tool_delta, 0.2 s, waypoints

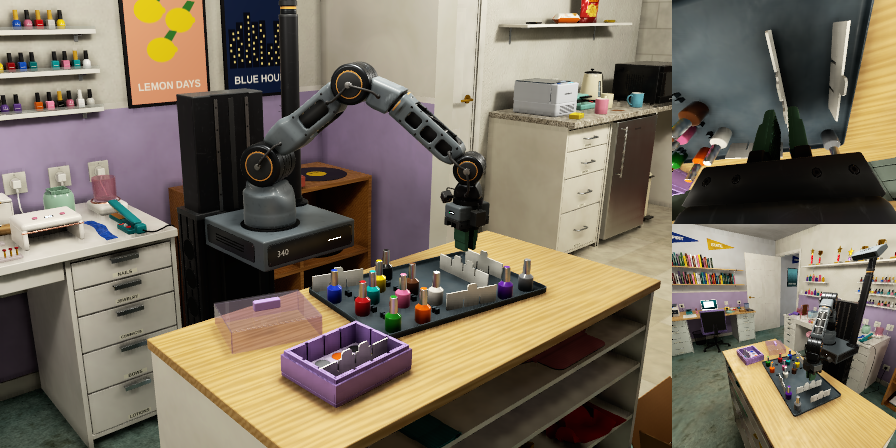R 311 527 1523, 0 100 0, 85 0 52, 14. Base. Camera 622, 0 30 95, 100 0 0

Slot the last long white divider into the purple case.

R501499511 B500500500
